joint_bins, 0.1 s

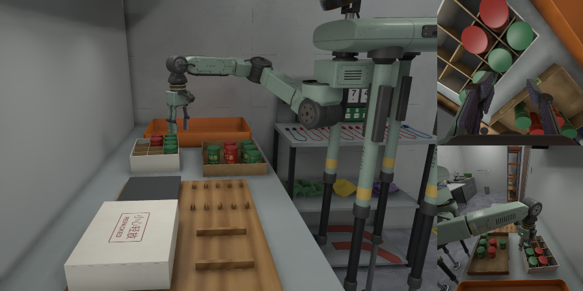R joints 66 110 -86 92 -71 93 -108, 730 -164 136, 1 -1 -100, -70 -71 0, 57. Torso joints 584. Base. Camera 620 1063 440, -4 -95 -30, -100 4 -1

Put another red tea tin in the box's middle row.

140 129 133 144 131 126 138 121 128 128 128 128
